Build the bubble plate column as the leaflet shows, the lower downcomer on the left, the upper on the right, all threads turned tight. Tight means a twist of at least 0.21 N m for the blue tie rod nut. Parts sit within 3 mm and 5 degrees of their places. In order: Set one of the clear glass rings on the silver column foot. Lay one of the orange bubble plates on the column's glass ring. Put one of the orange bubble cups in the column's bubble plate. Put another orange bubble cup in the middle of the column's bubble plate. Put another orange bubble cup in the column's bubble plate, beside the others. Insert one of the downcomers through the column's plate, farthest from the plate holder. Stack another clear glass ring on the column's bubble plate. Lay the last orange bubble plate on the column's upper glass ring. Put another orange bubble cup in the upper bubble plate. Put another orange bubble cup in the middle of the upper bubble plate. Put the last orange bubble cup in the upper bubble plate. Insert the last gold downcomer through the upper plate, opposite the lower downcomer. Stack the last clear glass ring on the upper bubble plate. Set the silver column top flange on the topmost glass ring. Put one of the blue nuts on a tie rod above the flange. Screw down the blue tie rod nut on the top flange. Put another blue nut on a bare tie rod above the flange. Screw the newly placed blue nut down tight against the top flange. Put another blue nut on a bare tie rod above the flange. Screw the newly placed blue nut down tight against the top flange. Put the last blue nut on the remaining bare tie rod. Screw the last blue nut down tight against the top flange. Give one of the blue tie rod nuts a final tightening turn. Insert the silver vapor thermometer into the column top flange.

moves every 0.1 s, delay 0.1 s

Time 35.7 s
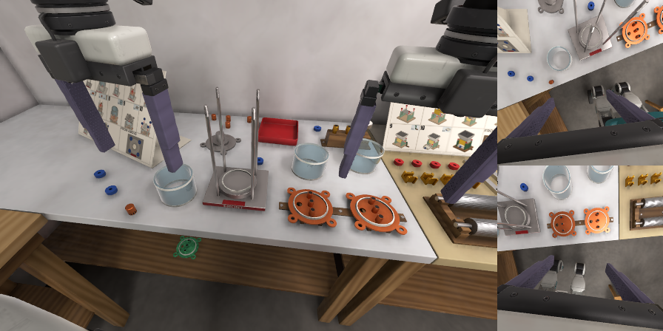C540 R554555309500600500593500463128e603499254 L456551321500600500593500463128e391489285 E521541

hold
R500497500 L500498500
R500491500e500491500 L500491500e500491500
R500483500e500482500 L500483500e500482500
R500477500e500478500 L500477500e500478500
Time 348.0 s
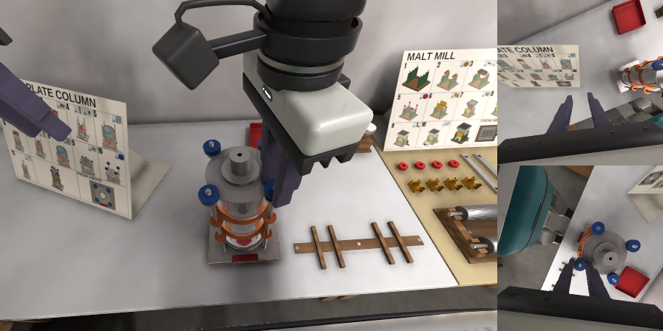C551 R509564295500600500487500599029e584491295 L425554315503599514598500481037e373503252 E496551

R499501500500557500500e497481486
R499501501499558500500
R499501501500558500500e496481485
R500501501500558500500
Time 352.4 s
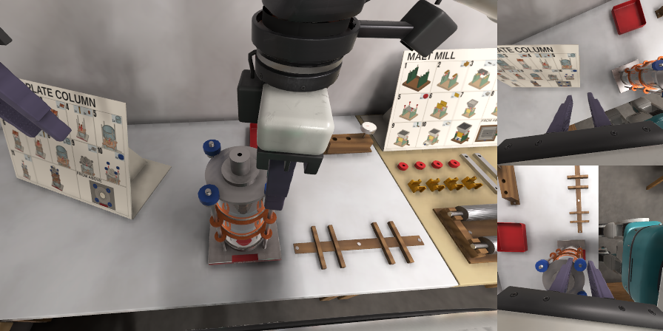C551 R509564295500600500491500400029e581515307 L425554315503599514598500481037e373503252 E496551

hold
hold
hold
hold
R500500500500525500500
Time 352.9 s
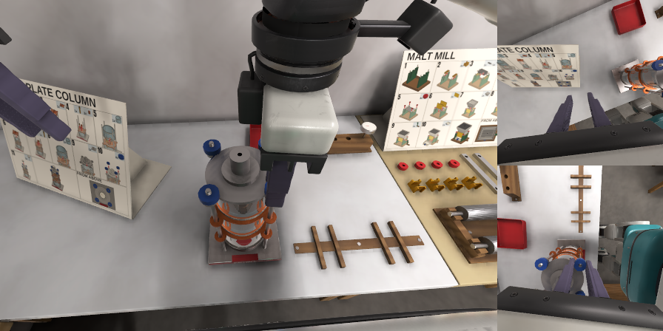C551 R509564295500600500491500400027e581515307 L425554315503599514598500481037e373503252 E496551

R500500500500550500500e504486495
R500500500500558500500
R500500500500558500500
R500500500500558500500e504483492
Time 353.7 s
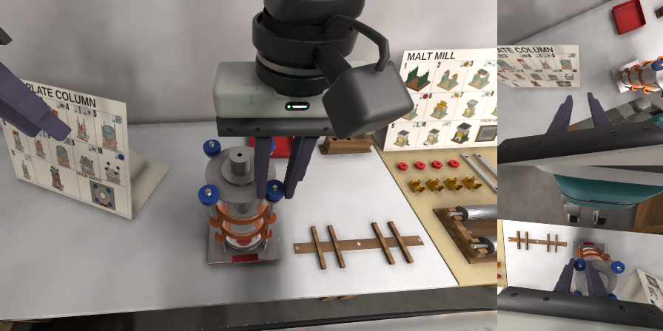C551 R509564295500600500402500521027e584502301 L425554315503599514598500481037e373503252 E496551

R500500500500558500500
R500500500500558500500e500482489
R500500500500558500500
R500500500500558500500e499481488
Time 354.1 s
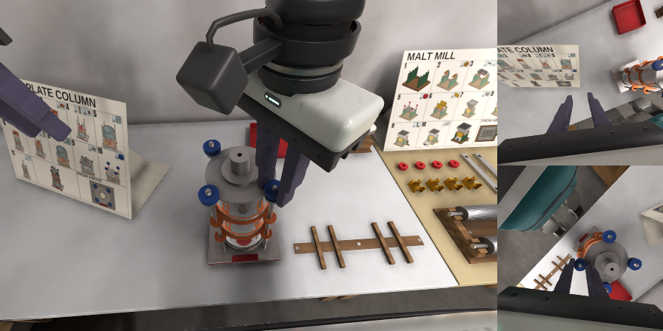C551 R509564295500600500455500589027e585494297 L425554315503599514598500481037e373503252 E496551

R500500500500558500500
R500500500500558500500e497481487
R500500500499558500500
R500500501500558500500e495481485
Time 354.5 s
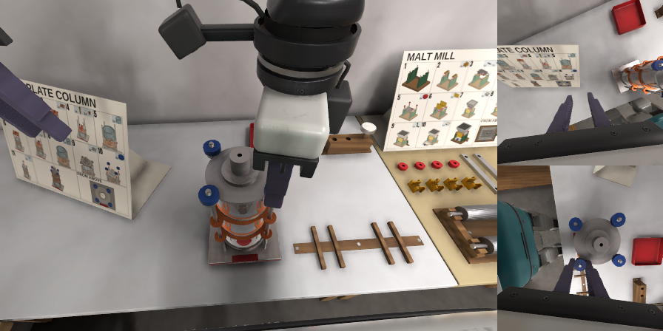C551 R509565295500600500541500591027e584486291 L425554315503599514598500481037e373503252 E496551

R500500501500558500500
R500500501499558500500e493480482
R500500501500558500500
R500500501500558500500
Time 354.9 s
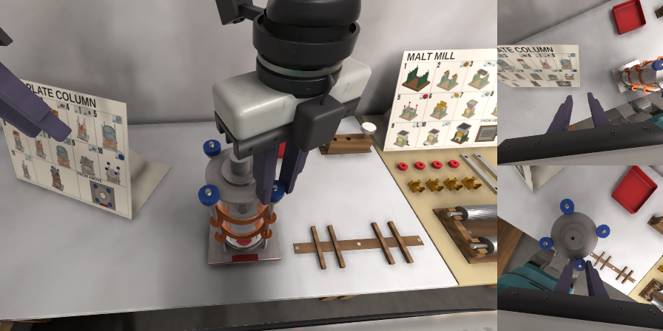C551 R509564295500600500597500526027e581477284 L425554315503599514598500481037e373503252 E496551

R500500501500557500500
R500500501500558499500e495491491
R500500501500558499500e498497497
R500500501500558500500e498498497
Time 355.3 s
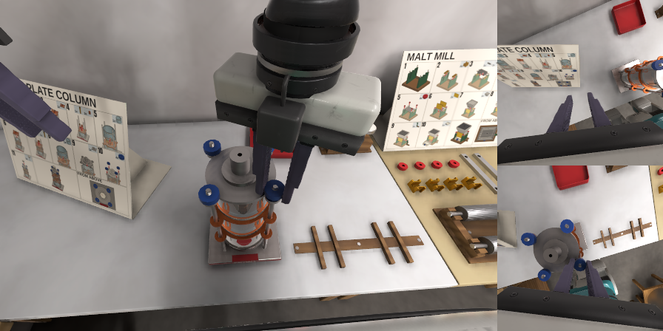C551 R509564295500600500581500442027e579473279 L425554315503599514598500481037e373503252 E496551

R500500501500554500510e499499499
R500500501500533500500
R500500501500511500500
hold
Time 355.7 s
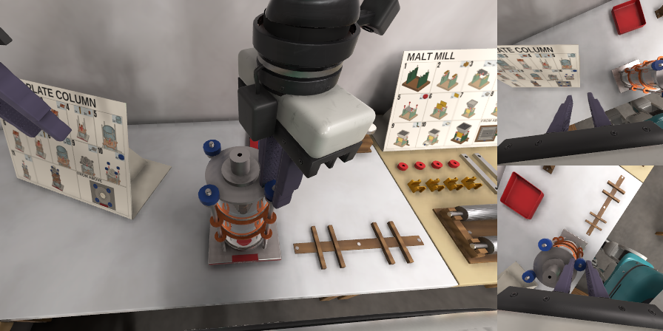C551 R509565295500600500541500409033e578473278 L425554315503599514598500481037e373503252 E496551

hold
hold
R500500499500496500500
R500500499500475500500
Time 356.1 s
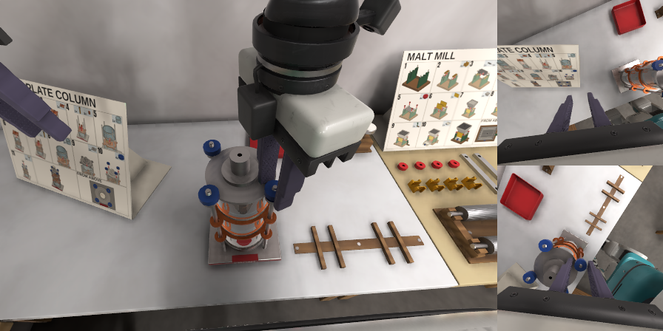C551 R509565295500600500544500410037e578473279 L425554315503599514598500481037e373503252 E496551

R500500500500453500500
R501500501500444500500
R500500500500443500500e507520519
R500500499500442500500
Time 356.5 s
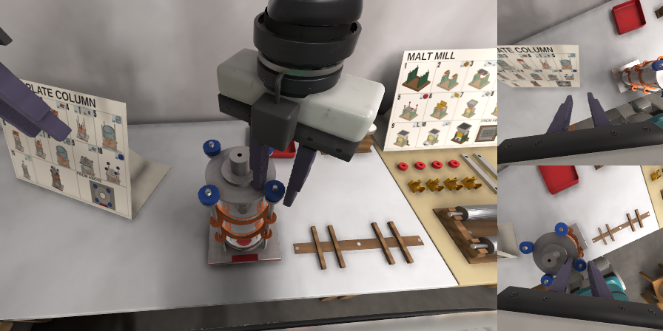C551 R509564295499600500595501467037e583481287 L425554315503599514598500481037e373503252 E496551

R500500500500442499500e503518515
R500501500500442499500
R500500500500442500500e502518514
R500500500500442500500
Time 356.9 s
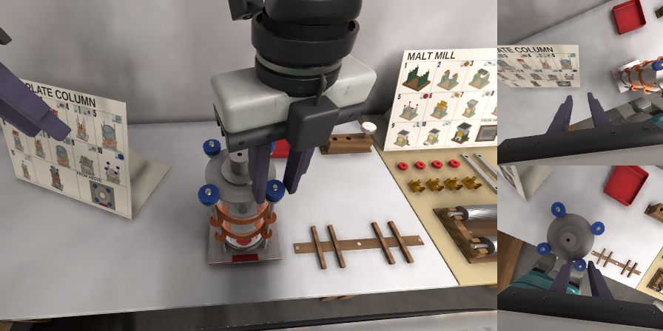C551 R509564295500600500585500553037e584490294 L425554315503599514598500481037e373503252 E496551

R500500500500442500500e501517512
R500501500500443500500
R500500500500443500500
R500500500500442500500e499516509
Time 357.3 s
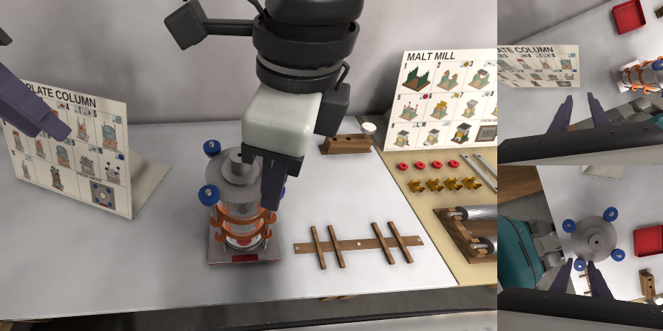C551 R509564295500600500513500599037e584498299 L425554315503599514598500481037e373503252 E496551

R500500500500442500500
R500500500501442500500
R500501500501442500500e497515508
R500501500500442500500
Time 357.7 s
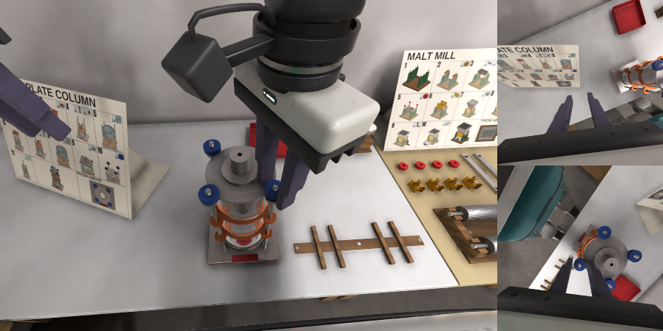C551 R509564295500600500431500572037e583505303 L425554315503599514598500481037e373503252 E496551

R500500500500442500500
R500500500500443500500e497514506
R500500500500443500500
R500500500500442500500e498505502
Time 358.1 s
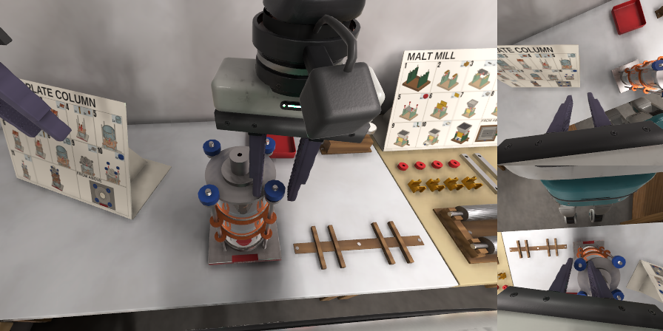C551 R509564295500600500400500493037e582512306 L425554315503599514598500481037e373503252 E496551

R500500500500442500500e499502501
R500500500500442500500e500501501
R500501500500442500500e500500500
R500501500500442501500
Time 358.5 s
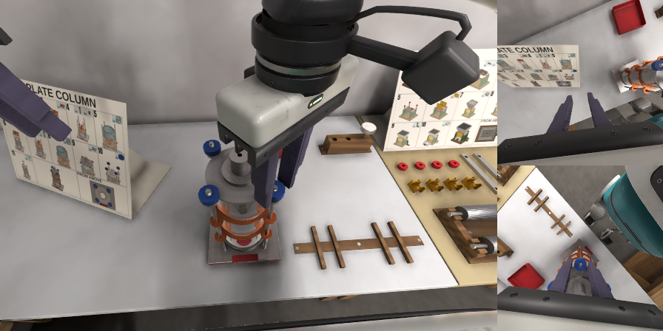C551 R509565295500600500443500418037e582513306 L425554315503599514598500481037e373503252 E496551

R500500499500446501478e497512504
R500499500500467500500
R500500500500489500500
hold
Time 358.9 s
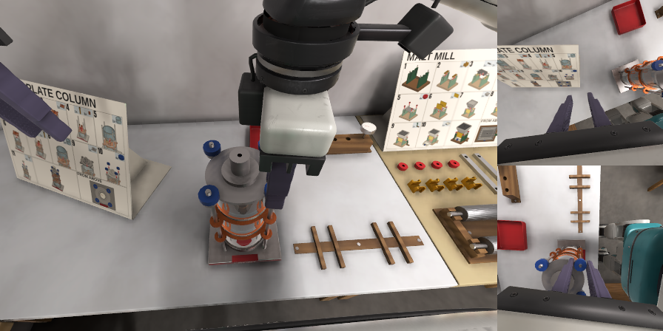C551 R509565295500600500491500400029e581516308 L425554315503599514598500481037e373503252 E496551

R500500501500500500500
hold
hold
R500500501500525500500
R500500500500550500500e504487495
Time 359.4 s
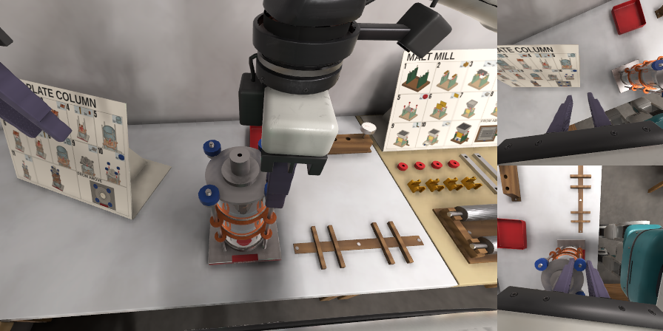C551 R509565295500600500476499403028e581516307 L425554315503599514598500481037e373503252 E496551

R500501501500558500500
R500501501500558500500e504483493
R500501501500558500500
R500501501500558500500e502483492
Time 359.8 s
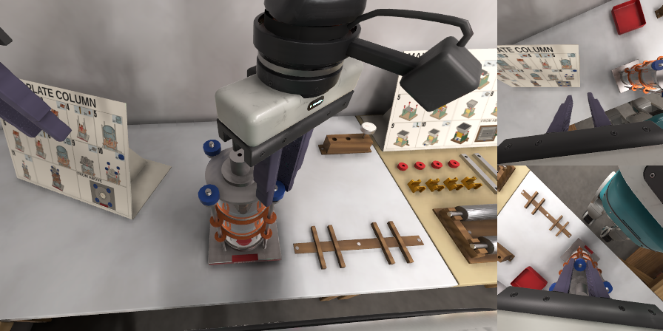C551 R509565295499600500410500457028e583508305 L425554315503599514598500481037e373503252 E496551

R500501501500558500500
R500501501500558500500e502483492
R500501501500558500500
R500501501500558500500e501483491
